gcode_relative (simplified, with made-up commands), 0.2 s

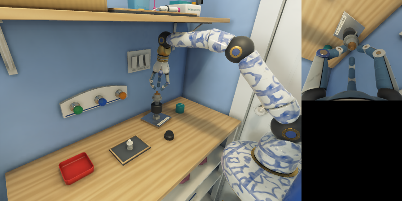R 605 213 223, 12 4 -99, 91 40 12, 30, tips 0 -23 147, 20 11 147, -20 12 147. Camera -77 687 552, 76 -47 -45, -52 -85 2

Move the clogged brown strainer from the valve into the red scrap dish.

G91 G1 X3.9 Y1.7 Z-0.8 A0.1 B0.0 C-1.5 S30.7
